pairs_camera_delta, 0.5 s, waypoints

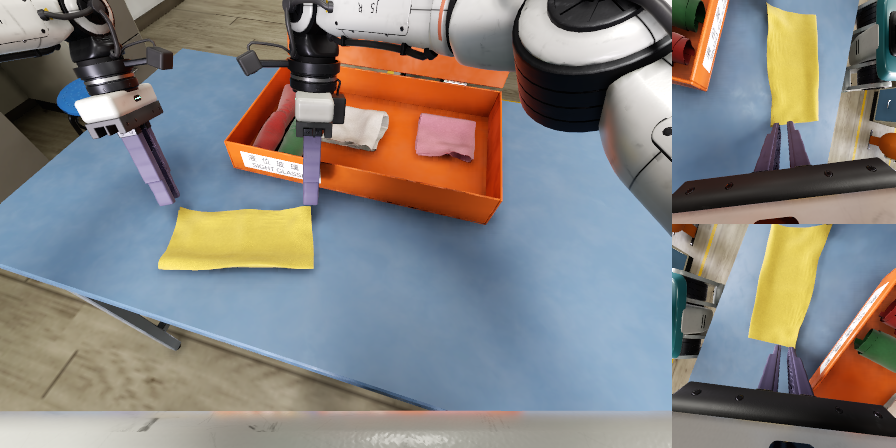R -43 -50 524, -7 82 56, -9 -57 82, 13. L -285 -50 530, 16 84 52, 9 51 -85, 13. Base. Head 0 55. Camera 461, 0 -57 -82

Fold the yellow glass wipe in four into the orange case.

R: position x=+4 y=-26 z=-26 | L: position x=-3 y=-20 z=-14 rotation rx=-0.1 ry=+0.0 rz=+0.1 | base forward=+0 left=+0 turn_left=+0.0
